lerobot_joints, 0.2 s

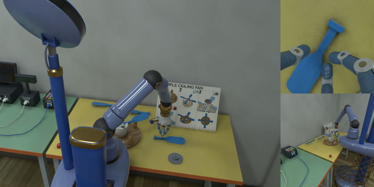R joints 54 46 20 105 -26 34 -18, 423 -283 47, 0 0 -100, 100 1 0, 24, tips 0 -37 146, 10 6 147, -10 6 147. Torso joints 595. Base. Camera -931 -302 1210, 83 11 -54, 16 -99 4
{"j1.pos": 53.6, "j2.pos": 45.5, "j3.pos": 20.3, "j4.pos": 104.6, "j5.pos": -26.1, "j6.pos": 34.4, "j7.pos": -17.8, "grip.pos": 17, "thumb_x.pos": 0.0, "thumb_y.pos": -37.4, "thumb_z.pos": 146.2, "index_x.pos": 10.1, "index_y.pos": 5.6, "index_z.pos": 147.0, "middle_x.pos": -10.0, "middle_y.pos": 5.6, "middle_z.pos": 146.7, "t1.pos": 595.2, "forward.pos": 0.0, "left.pos": 0.0, "turn_left.pos": 0.0}

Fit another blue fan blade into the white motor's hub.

{"j1.pos": 52.8, "j2.pos": 47.3, "j3.pos": 19.4, "j4.pos": 104.0, "j5.pos": -26.7, "j6.pos": 33.0, "j7.pos": -17.3, "grip.pos": 17, "thumb_x.pos": 0.0, "thumb_y.pos": -37.9, "thumb_z.pos": 146.2, "index_x.pos": 10.7, "index_y.pos": 6.2, "index_z.pos": 147.0, "middle_x.pos": -9.7, "middle_y.pos": 6.2, "middle_z.pos": 146.8, "t1.pos": 595.1, "forward.pos": 0.1, "left.pos": -0.1, "turn_left.pos": 0.0}
